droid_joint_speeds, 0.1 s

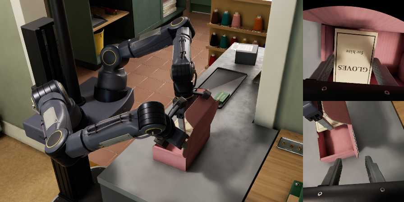R joints 33 75 105 57 -69 102 -48, 598 -173 195, -1 61 -79, 98 -15 -12, 45. L joints 11 60 60 86 -71 81 65, 523 42 88, 11 1 -99, 4 -100 -1, 73. Torso joints 516. Base. Camera 1002 -901 888, -47 69 -55, 84 54 -4

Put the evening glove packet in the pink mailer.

[0.00, 0.00, 0.00, 0.01, 0.00, 0.00, 0.00, 0.60, 0.06, 0.20, -0.23, 0.09, -0.19, -0.30, -0.03, 0.39, 0.001, 0.000, 0.000, 0.00]
